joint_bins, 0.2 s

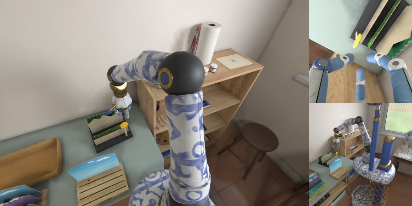R joints 18 25 34 103 -18 52 16, 526 68 207, 10 1 -100, 99 11 10, 29, tips 0 -22 146, 19 11 147, -19 11 147. Torso joints 528. Base. Camera 15 119 775, 65 -28 -71, -40 -92 0

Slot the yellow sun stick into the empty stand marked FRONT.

123 129 125 136 123 117 135 52 128 128 128 128 128 128 128 128 128 128 128 128 128
